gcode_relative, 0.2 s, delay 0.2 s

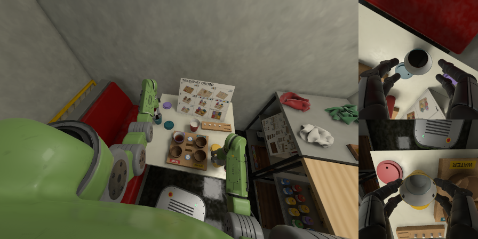R 399 -144 93, 0 0 -100, -16 99 0, 62, tips 19 -39 146, 18 39 146, -18 40 146, -18 -40 146. L 588 383 133, 0 0 -100, 81 58 0, 81, tips 19 49 147, 18 -48 147, -18 -48 147, -18 49 147. Base. Camera 102 25 854, 54 19 -82, 33 -95 0

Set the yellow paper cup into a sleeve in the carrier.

T1 G91 G1 X-1.3 Y8.9 Z31.9 A0.0 B0.0 C0.0 S46.9
T2 G91 G1 X0.0 Y0.0 Z0.0 A0.0 B0.0 C0.0 S81.6
